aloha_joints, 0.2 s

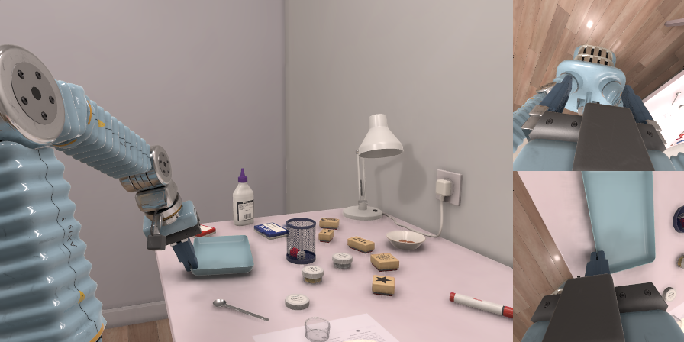R joints 109 -32 58 119 2 39 -13, 339 -508 693, 10 -43 -90, -58 -76 30, 2. L joints -63 16 -10 73 -10 108 51, 313 -13 920, 0 0 -100, 0 -100 0, 94. Torso joints 234. Camera -321 -80 1010, 72 -67 -18, -68 -73 -2
[-1.095, 0.271, -0.174, 1.271, -0.171, 1.881, 0.891, 1.00, 1.901, -0.558, 1.016, 2.079, 0.037, 0.688, -0.229, 0.02, 0.234]

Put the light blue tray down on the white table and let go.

[-1.095, 0.271, -0.174, 1.271, -0.171, 1.881, 0.891, 1.00, 1.905, -0.555, 1.021, 2.090, 0.036, 0.673, -0.226, 0.00, 0.234]
